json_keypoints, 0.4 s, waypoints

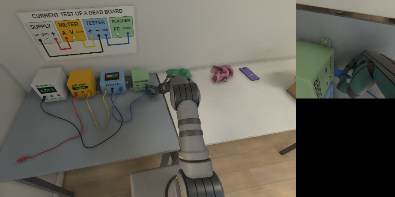R 655 42 47, 60 79 -7, -12 0 -99, 0, tips 15 29 91, 16 46 92, 5 37 53. Base. Camera 17 144 699, 64 -12 -76, -18 -98 0
{"arm": {"points": [582.3, -53.8, 55.4, 655.9, 41.5, 57.0, 653.5, 41.6, 37.1], "thumb": [14.6, 28.8, 90.7], "index": [15.7, 45.8, 92.3], "middle": [5.3, 37.3, 52.8]}, "base": [0.0, 0.0, 0.000]}

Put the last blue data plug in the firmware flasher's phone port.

{"arm": {"points": [590.4, -53.6, 54.1, 663.5, 42.1, 57.5, 661.9, 41.9, 37.5], "thumb": [18.9, 52.0, 74.7], "index": [20.9, 25.1, 74.0], "middle": [5.3, 37.3, 52.7]}, "base": [-0.1, -0.1, 0.000]}
